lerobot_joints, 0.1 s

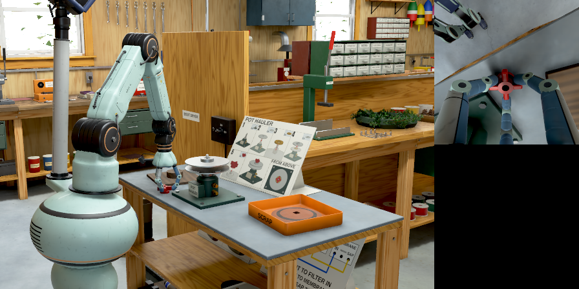R joints -32 33 120 -5 23 4, 350 225 23, 0 1 -100, 85 53 0, 38, tips 0 -25 145, 22 9 145, -27 16 146. Torso joints 313. Base. Camera -618 -1592 615, 55 81 -20, 83 -56 -1
{"j1.pos": -31.6, "j2.pos": 32.8, "j3.pos": 120.3, "j4.pos": -5.2, "j5.pos": 22.8, "j6.pos": 4.1, "grip.pos": 27, "thumb_x.pos": 0.0, "thumb_y.pos": -25.4, "thumb_z.pos": 145.2, "index_x.pos": 22.3, "index_y.pos": 9.3, "index_z.pos": 144.9, "middle_x.pos": -27.4, "middle_y.pos": 15.6, "middle_z.pos": 146.2, "t1.pos": 313.3, "forward.pos": 0.0, "left.pos": 0.0, "turn_left.pos": 0.0}

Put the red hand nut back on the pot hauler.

{"j1.pos": -31.6, "j2.pos": 31.8, "j3.pos": 120.4, "j4.pos": -5.0, "j5.pos": 23.6, "j6.pos": 4.0, "grip.pos": 16, "thumb_x.pos": 0.0, "thumb_y.pos": -19.4, "thumb_z.pos": 143.2, "index_x.pos": 12.3, "index_y.pos": 11.3, "index_z.pos": 141.9, "middle_x.pos": -11.4, "middle_y.pos": 5.6, "middle_z.pos": 140.2, "t1.pos": 313.3, "forward.pos": 0.1, "left.pos": 0.0, "turn_left.pos": 0.0}
